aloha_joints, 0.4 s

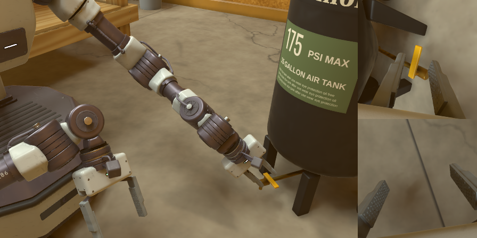R joints 31 9 -63 107 -6 -108 70, 482 -8 183, 52 -18 -84, -11 -98 15, 104. L joints 31 31 -40 70 -2 -61 -4, 665 379 107, 57 40 -72, -43 -60 -67, 38. Torso joints 94. Camera 831 -305 731, -47 69 -54, 82 57 0
[0.547, 0.537, -0.695, 1.228, -0.041, -1.057, -0.066, 0.36, 0.537, 0.159, -1.104, 1.868, -0.100, -1.881, 1.214, 1.00, 0.094]

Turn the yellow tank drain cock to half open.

[0.655, 0.447, -0.731, 0.904, -0.027, -0.865, -0.096, 0.29, 0.537, 0.160, -1.105, 1.868, -0.100, -1.880, 1.215, 1.00, 0.094]
